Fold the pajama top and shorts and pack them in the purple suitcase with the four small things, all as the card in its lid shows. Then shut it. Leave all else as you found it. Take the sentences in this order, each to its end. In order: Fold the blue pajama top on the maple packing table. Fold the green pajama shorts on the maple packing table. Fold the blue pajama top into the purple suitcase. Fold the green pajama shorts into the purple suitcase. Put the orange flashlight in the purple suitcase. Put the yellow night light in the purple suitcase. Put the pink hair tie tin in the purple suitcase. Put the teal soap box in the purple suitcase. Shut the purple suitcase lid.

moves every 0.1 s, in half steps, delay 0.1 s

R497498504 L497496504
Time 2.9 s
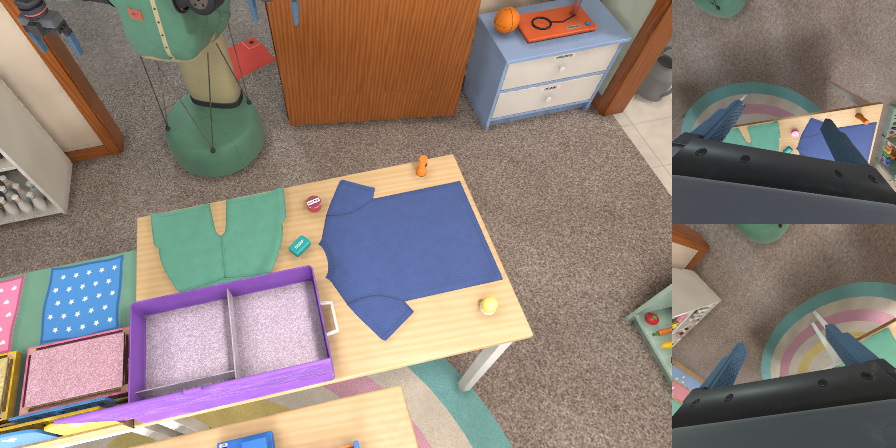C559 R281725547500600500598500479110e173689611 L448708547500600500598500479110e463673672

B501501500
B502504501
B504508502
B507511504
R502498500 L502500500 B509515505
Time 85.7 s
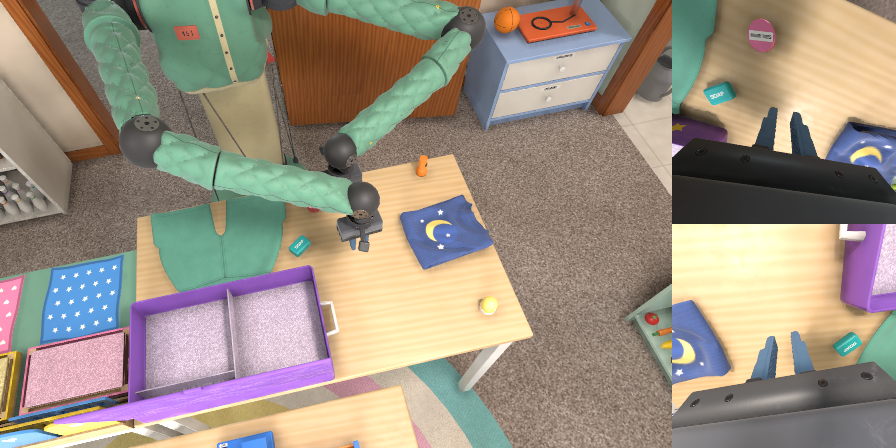C559 R500785405495600498405495470021e385691428 L488784442495600499595505529020e578709534

B500490500
hold
hold
hold
hold
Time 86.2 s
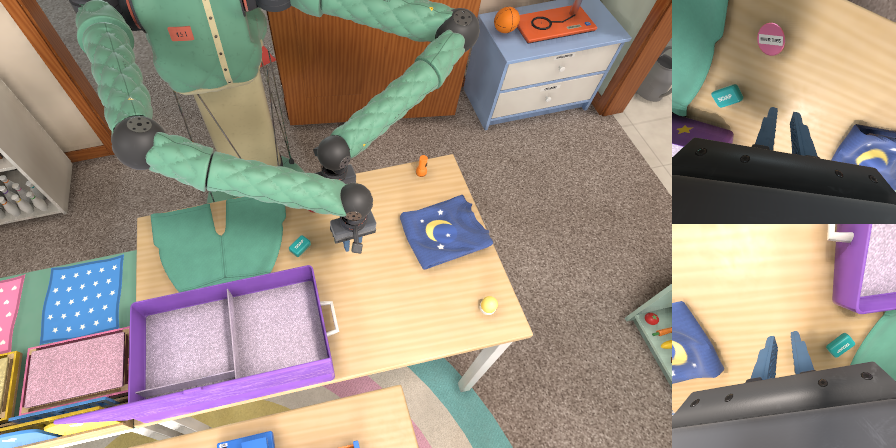C559 R497785404495600498405494470021e380691427 L485785442495600499595505529020e572709534

R490494503 L492496503500500500503
R472494503500502498500 L479496512500502498500
R453496505500502498504 L464498520500502498504
R439496506500502498500 L451498525500502498500
R433496505500504498506 L447500527500504498500
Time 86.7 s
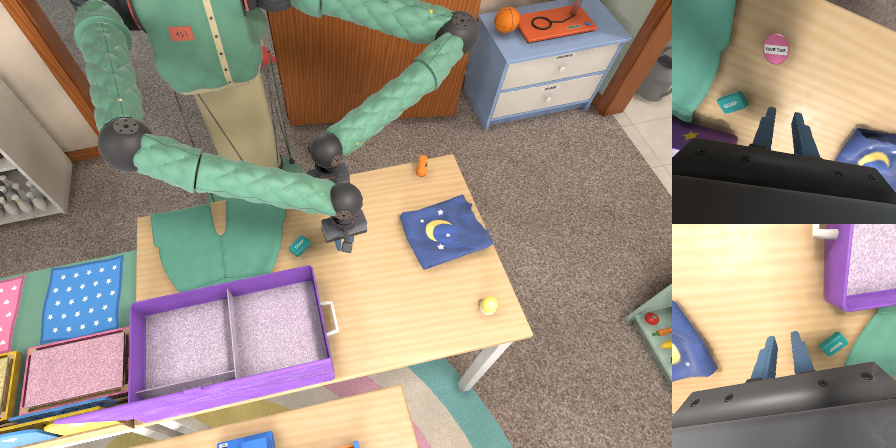C559 R490785405496600498404496471024e373689424 L479785445496600499596504528024e572710532

R431496505 L447502528
R427498506502504500500 L444502530500502498504
R423500506502504500500 L440504532500504498500
R419504505500504498504 L436506533e482514462
R417506505 L436508533500502500500
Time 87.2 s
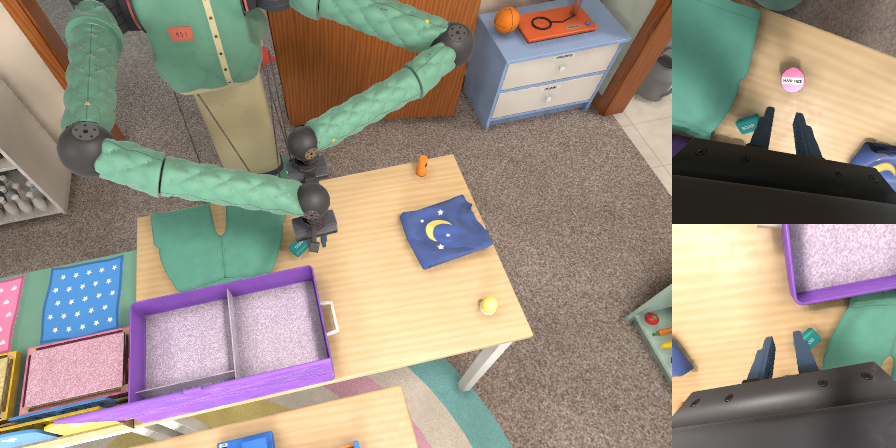C559 R470785406497600499403497474031e355686419 L465786453498600499597503525028e569714525

R417508505502502498500 L436510533500504498504
R417512505502504498500 L436516535
R419516505502504500504e442508494 L438520534500504498500
R423520504500504500500e444506496 L440524534
R427524502500504498500 L444526530500502500504
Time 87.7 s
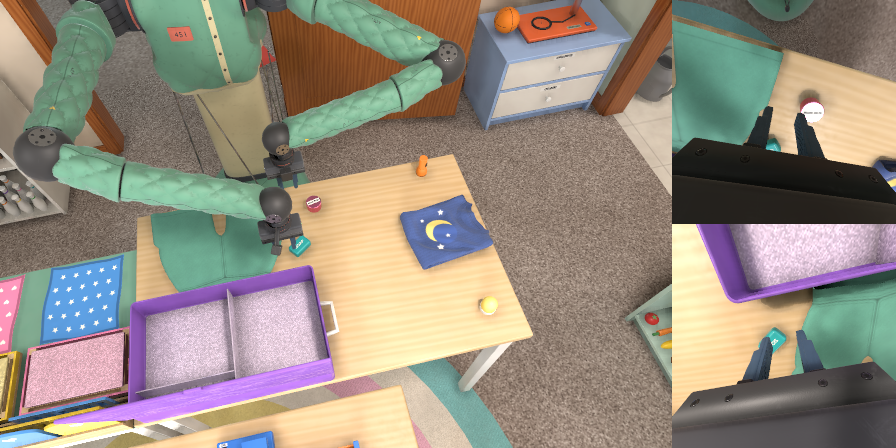C559 R448789407499600499403499478035e334685416 L448791462499600499597501522032e562719514

R431534503 L449532527502504498500
R437540501500502498503 L453538525
R448544500500504498500 L461540522500504498500e475530473
R458548499 L472542519e480526482
R470548501502502500500 L480544514e485528490
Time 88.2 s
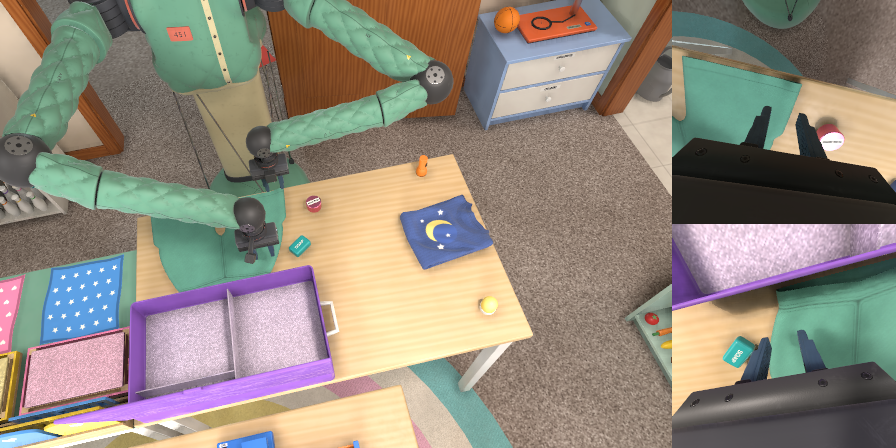C559 R432801407500600500402500481038e319689415 L436801468501600500598499519036e555728505

R480544500 L487540509500500500503
R488526499 L491524505
R494506499
hold
hold
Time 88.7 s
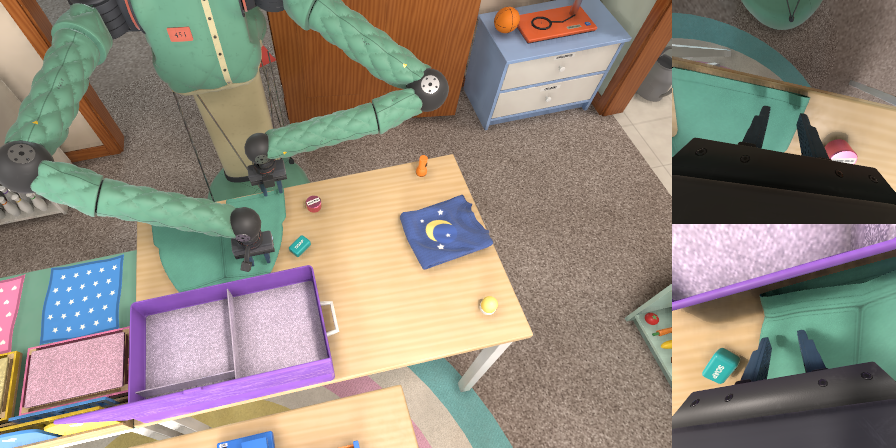C559 R428809406500600501402500481038e316694416 L434809470501600500598499519039e552734503

hold
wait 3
R500498502 L500498502
hold
hold
hold
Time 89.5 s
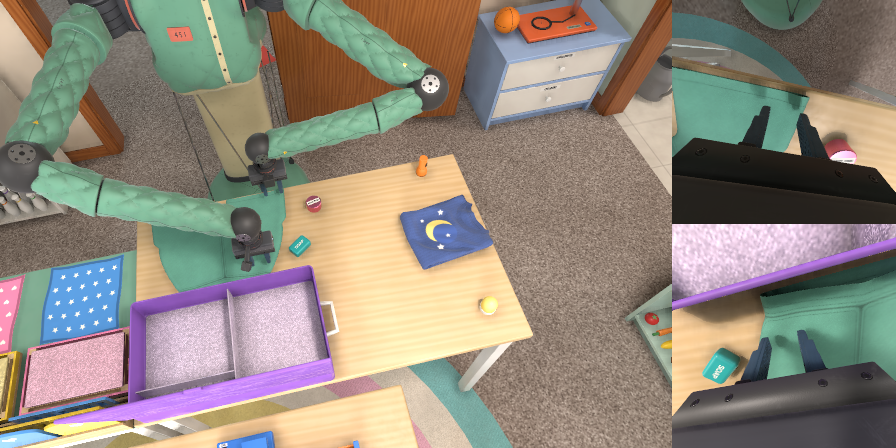C559 R428809407500600501402500481038e316694416 L434809470500600500598499519039e552734504

R506510501 L502512502
R512524499 L506526503
R510528501 L506530505
R502524502 L502524502
R498518502e516514500 L498518502
R498512502e514514500 L496514502e496504498
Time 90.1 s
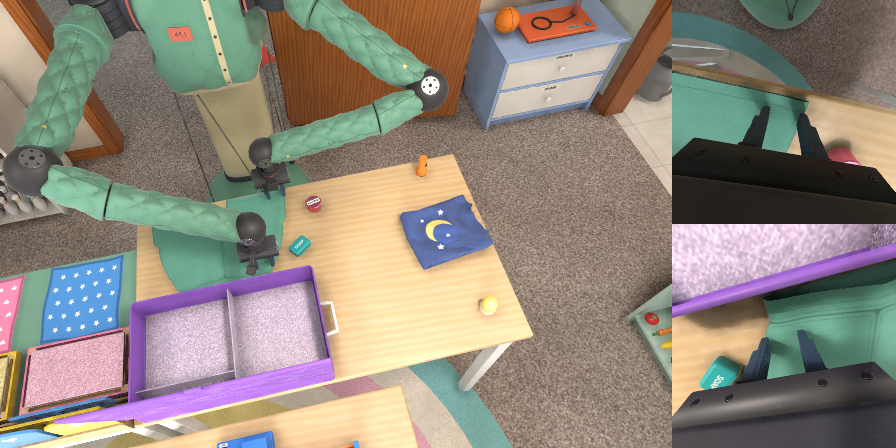C559 R430815406500600501402500481038e319698416 L435815470500600500598499519039e552736506

R498504502 L498506502500500500497
R498504502498500500495 L498506502500500500494
R496504502 L496504502
R492504499500500500490 L496504502500500498494
R490504501 L492504501
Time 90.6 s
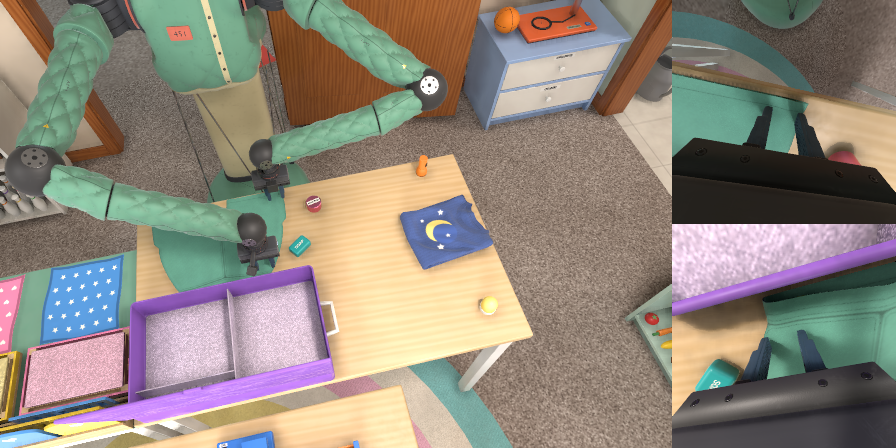C559 R430816406500600500402500481028e320698416 L435816470500600500598500519027e552737505

R490504501500500500494 L492506501500500498495
R490504499 L492506501
R490504499500500500495 L492506501500500500495
R488504499 L492506501
R490504501500500500495 L492506501500500500495
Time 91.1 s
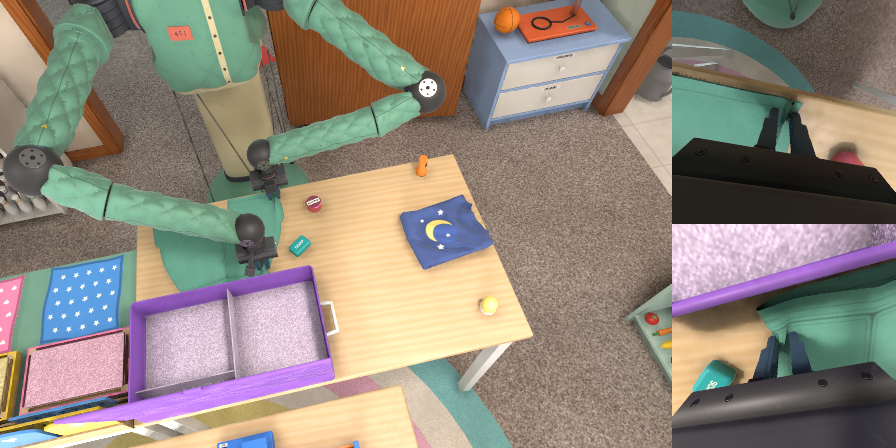C559 R429816406500600500402500481017e319698416 L433816470500600500598500519016e551737504

R490504501 L492504501
R490504499500500500496 L492506501500500498496
R488504499 L492506501
L492506501
R492504501
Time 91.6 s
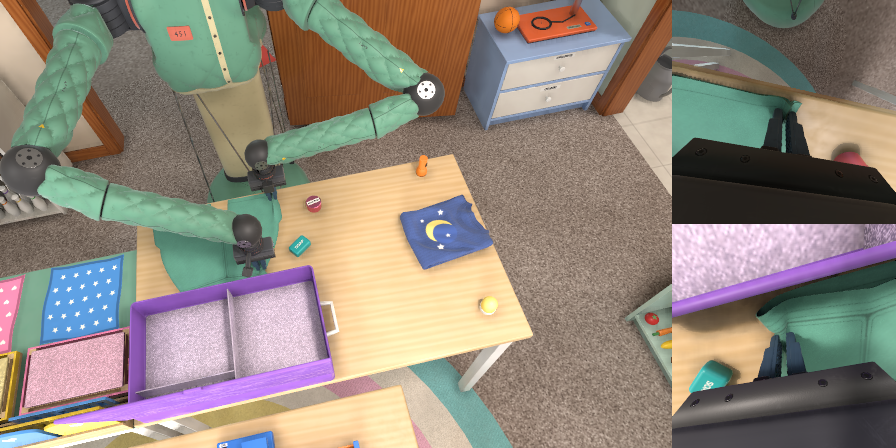C559 R427816406501600500402501481009e317698416 L432816469501600500598500519007e550738503

L496506502
hold
R494504499
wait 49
R492484499500500498500 L494472501502500498500
R490466499500500496500 L490440501502500496500
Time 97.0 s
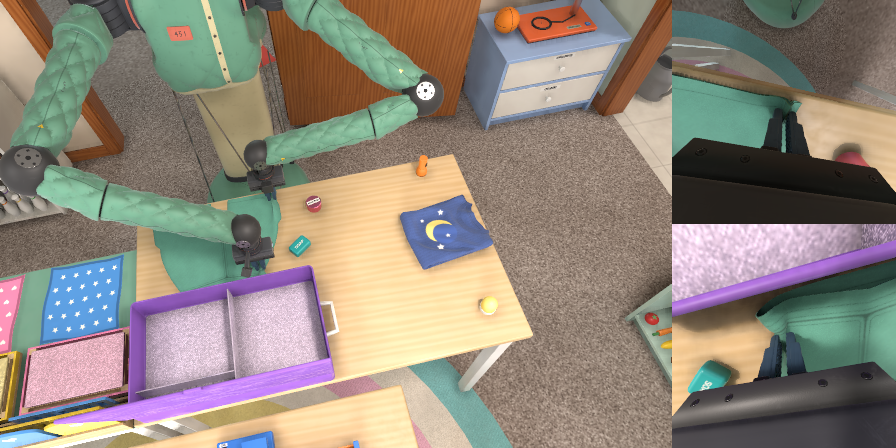C559 R427816406501600500402501481009e317698416 L431816469501600500598499519007e549738503

R488456499501500494500 L482424498501500494495e488466464
R486458502501500494500 L478426500501500494500e482468460
R482460500501500494500 L472430499501500494500e475474455
R480462500501500494500 L466434496503500494500e469478450
R476464495501500494500 L459438492503500494500e462480446
